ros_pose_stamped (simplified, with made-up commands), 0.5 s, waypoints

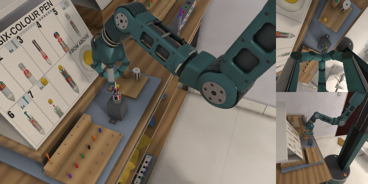R 498 -87 165, -1 0 -100, -100 -7 1, 1, tips 0 -8 136, 8 4 137, -8 4 137. Base. Camera 146 419 760, 32 -61 -73, -89 -46 0
pose: {position: {x: 0.4982, y: -0.0873, z: 0.1651}, orientation: {x: 0.731, y: -0.683, z: -0.003, w: 0.005}}
gripper: {position: 0.0006}
thumb: {thumb_x: 0.0000, thumb_y: -0.0081, thumb_z: 0.1363}
index: {index_x: 0.0076, index_y: 0.0044, index_z: 0.1365}
middle: {middle_x: -0.0077, middle_y: 0.0044, middle_z: 0.1367}
base: {forward: 0.0000, left: 0.0000, turn_left: 0.000}

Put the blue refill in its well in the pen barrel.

pose: {position: {x: 0.4996, y: -0.0876, z: 0.1449}, orientation: {x: 0.731, y: -0.682, z: -0.002, w: 0.004}}
gripper: {position: 0.0000}
thumb: {thumb_x: 0.0000, thumb_y: -0.0002, thumb_z: 0.1298}
index: {index_x: -0.0044, index_y: -0.0026, index_z: 0.1265}
middle: {middle_x: 0.0043, middle_y: -0.0016, middle_z: 0.1267}
